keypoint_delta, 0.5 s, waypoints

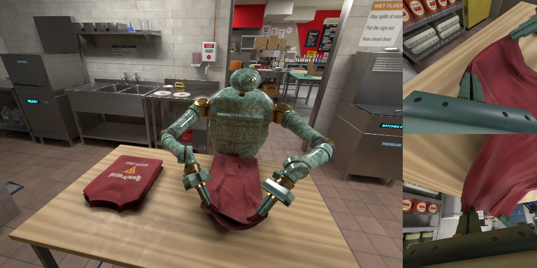R 35 543 520, 46 63 -63, 71 17 69, 3. L 229 544 478, -64 65 -41, -39 18 90, 3. Base. Camera 1467, 1 43 90, 100 -2 0

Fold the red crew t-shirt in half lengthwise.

R508461537500478483493481476 L508462537496480476493477485
